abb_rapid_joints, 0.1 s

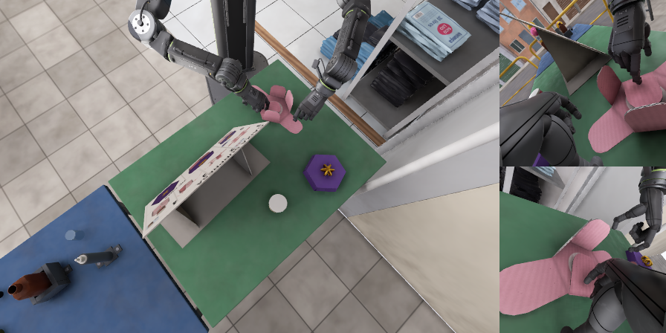R joints 59 36 -75 91 71 -51 -10, 537 -69 815, -1 -2 -100, 50 87 -2, 45, tips 13 1 101, 13 79 102, 5 37 62, -9 34 55, -18 33 50. L joints 71 24 -74 61 90 -56 -31, 639 73 869, -2 -1 -100, -50 86 0, 39, tips 13 -4 99, 13 -74 100, 5 -36 62, -9 -34 55, -18 -33 50. Torso joints 692. Base. Camera 1005 -240 1652, -27 10 -96, 26 96 2
T_ROB_R: MoveAbsJ [59.2,36.3,-74.8,91.0,71.2,-51.0,-10.3], vmax, fine, tool0;
T_ROB_R: g_MoveTo 44.7;
T_ROB_R: Set_thumb [12.9,0.6,101.3];
T_ROB_R: Set_index [12.8,79.2,101.8];
T_ROB_R: Set_middle [5.4,36.7,62.2];
T_ROB_R: Set_ring [-8.6,33.9,55.5];
T_ROB_R: Set_little [-18.2,33.2,49.6];
T_ROB_L: MoveAbsJ [70.8,23.9,-73.9,60.8,90.2,-55.6,-31.0], vmax, fine, tool0;
T_ROB_L: g_MoveTo 38.8;
T_ROB_L: Set_thumb [13.0,-4.0,98.8];
T_ROB_L: Set_index [12.8,-74.5,99.5];
T_ROB_L: Set_middle [4.8,-36.3,62.1];
T_ROB_L: Set_ring [-8.5,-33.6,55.3];
T_ROB_L: Set_little [-17.9,-33.1,49.8];
Set_torso [692.2];
Set_base [0.0,0.0,0.0];

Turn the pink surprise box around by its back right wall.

T_ROB_R: MoveAbsJ [59.2,35.6,-75.5,90.0,70.9,-52.0,-10.4], vmax, fine, tool0;
T_ROB_R: g_MoveTo 42.4;
T_ROB_R: Set_thumb [12.8,0.4,101.2];
T_ROB_R: Set_index [14.7,74.1,102.8];
T_ROB_R: Set_middle [5.4,37.1,61.7];
T_ROB_R: Set_ring [-8.6,34.1,55.4];
T_ROB_R: Set_little [-18.2,32.9,49.7];
T_ROB_L: MoveAbsJ [67.9,17.8,-74.2,51.6,88.9,-51.7,-35.4], vmax, fine, tool0;
T_ROB_L: g_MoveTo 40.7;
T_ROB_L: Set_thumb [12.9,-2.6,98.1];
T_ROB_L: Set_index [12.8,-75.6,99.0];
T_ROB_L: Set_middle [4.7,-36.4,62.9];
T_ROB_L: Set_ring [-8.7,-33.5,56.1];
T_ROB_L: Set_little [-17.8,-33.2,49.6];
Set_base [0.1,-0.1,0.0];
